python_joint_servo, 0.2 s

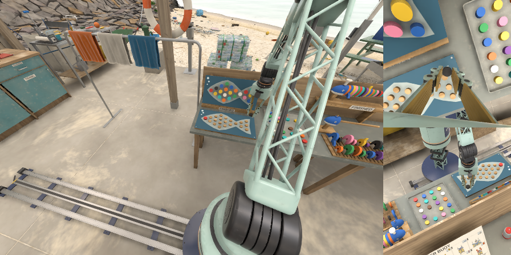R joints 50 45 101 -1 33 22, 535 -614 90, 0 -2 -100, -95 -32 0, 30. Torso joints 163. Base. Camera 50 173 772, 60 -32 -73, -46 -89 0
arm.servo_j([0.879, 0.792, 1.765, -0.018, 0.573, 0.384])
arm.gripper.move(0.030)
torso.move(0.163)
base.move(0.000, 0.000, 0.000)

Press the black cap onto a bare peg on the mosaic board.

arm.servo_j([0.815, 0.776, 1.806, 0.005, 0.557, 0.428])
arm.gripper.move(0.000)
